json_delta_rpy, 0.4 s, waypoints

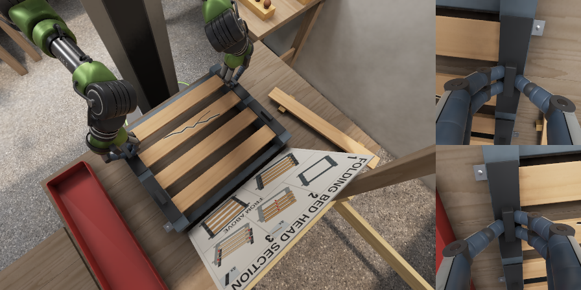R 402 -161 84, -2 7 -100, -26 96 7, 9, tips 0 -12 145, 12 14 146, -12 14 146. L 294 235 83, 2 -7 -100, -27 96 -7, 9, tips 0 15 146, 12 -12 146, -12 -12 146. Base. Camera 707 -34 724, -32 18 -93, 42 91 4

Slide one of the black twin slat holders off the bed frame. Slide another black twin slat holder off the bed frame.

{"right": {"position": {"x": 1.3, "y": -0.1, "z": 10.8}, "grip": 0.00, "thumb": {"thumb_x": 0.0, "thumb_y": 22.5, "thumb_z": -12.5}, "index": {"index_x": 0.0, "index_y": -18.7, "index_z": -8.8}, "middle": {"middle_x": 0.0, "middle_y": -18.7, "middle_z": -8.8}}, "left": {"position": {"x": 1.5, "y": -0.6, "z": 10.8}, "grip": 0.00, "thumb": {"thumb_x": 0.0, "thumb_y": -25.3, "thumb_z": -12.8}, "index": {"index_x": 0.0, "index_y": 18.8, "index_z": -8.7}, "middle": {"middle_x": 0.0, "middle_y": 18.8, "middle_z": -8.7}}, "base": {"forward": 0.1, "left": -0.1, "turn_left": 0.0}}
